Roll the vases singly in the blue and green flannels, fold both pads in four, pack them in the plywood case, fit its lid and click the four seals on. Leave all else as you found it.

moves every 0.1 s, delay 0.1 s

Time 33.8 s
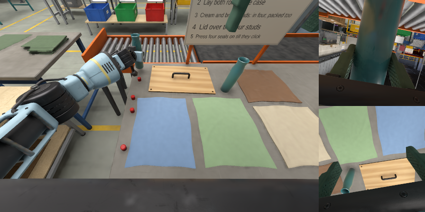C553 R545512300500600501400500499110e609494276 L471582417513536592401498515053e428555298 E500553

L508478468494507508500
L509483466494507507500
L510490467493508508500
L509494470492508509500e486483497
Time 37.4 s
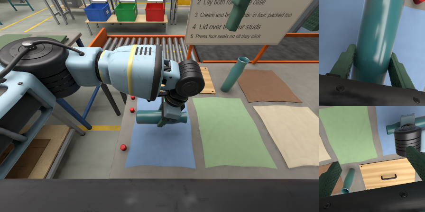C553 R544512300500600501400500499110e609494276 L502598308466594501501500600053e445533301 E500553

L501520500500500500500
L500515500
L500507500
hold
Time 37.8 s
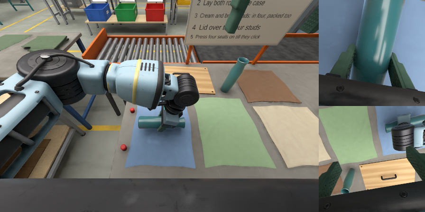C553 R545513300500600501400500499110e609494276 L502606308466594501501500600053e446538301 E500553

L500499500
hold
hold
L500500500
L500502500
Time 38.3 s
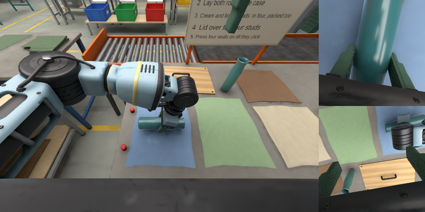C553 R545512300500600501400500499110e609494276 L502607308466594501501500600053e446538301 E500553

L500503500
L500503500
L500503500
L500503500
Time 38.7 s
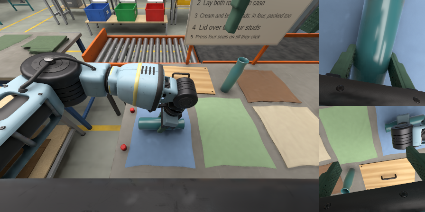C553 R545512300500600501400500499110e609494276 L502609308466594501501500600053e446539301 E500553

L501502500
L501502499
L500503499
L500503500
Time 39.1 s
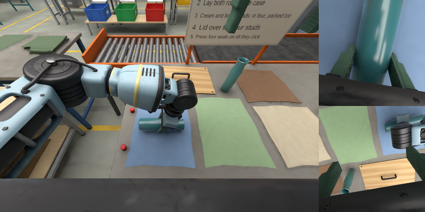C553 R545512300500600501400500499110e609494276 L502610308466594501501500600053e447540301 E500553

L500503500
L500502500
L500499500
hold
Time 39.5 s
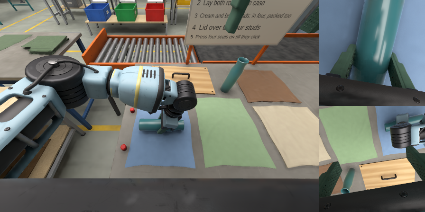C553 R544512300500600501400500499110e609494276 L502611308466594501501500600053e447540301 E500553

hold
hold
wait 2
L500500500500500500510
L500500500500500500505
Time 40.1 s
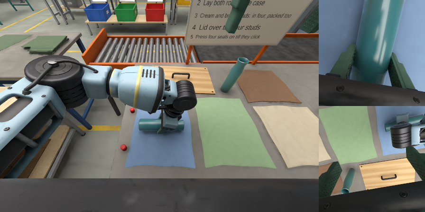C553 R545512300500600501400500499110e609494276 L502611308466594501501500600055e447540301 E500553

L500501500
L500501500500500500505
hold
hold
